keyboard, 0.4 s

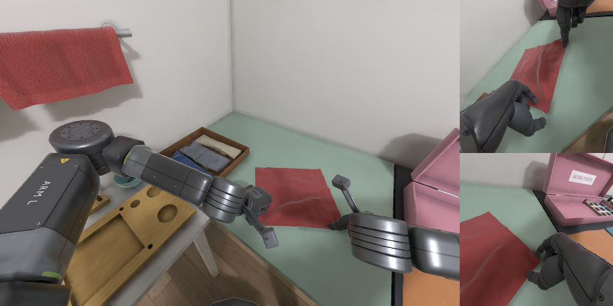R 298 457 193, -13 94 33, 97 6 23, 21, tips 15 22 124, 16 71 125, 6 44 72, -10 40 62, -22 39 56. L 68 457 221, 0 100 0, -75 0 -66, 21, tips 15 -22 124, 15 -72 125, 7 -44 71, -10 -41 63, -22 -39 56. Base. Head 12 32. Camera 1261, -2 66 75, 100 4 0

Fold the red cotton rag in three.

R> d7 r4 s3 thumb 0 2 1 index 0 -2 1 middle 0 0 1 ring 0 -1 3 little 0 0 2 L> a4 r3 s5 thumb 0 -1 0 index 0 1 1 middle 0 0 1 ring 0 1 2 little 0 1 3
